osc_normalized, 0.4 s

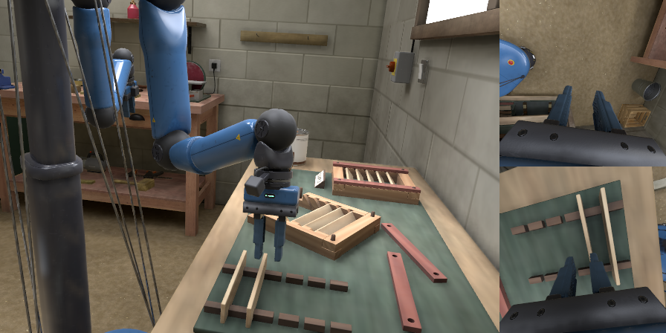R 86 -592 1026, -14 -16 -98, -60 80 -5, 26. L 314 502 1091, 16 20 -97, 76 60 25, 37. Base. Camera -377 -1051 1388, 63 72 -30, 76 -65 6

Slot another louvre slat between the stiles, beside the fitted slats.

[-0.128, -0.029, -0.026, 0.050, 0.032, 0.048, 0.46, 0.000, 0.000, 0.000, 0.000, 0.000, 0.000, 0.21, 0.000, 0.000, 0.000]
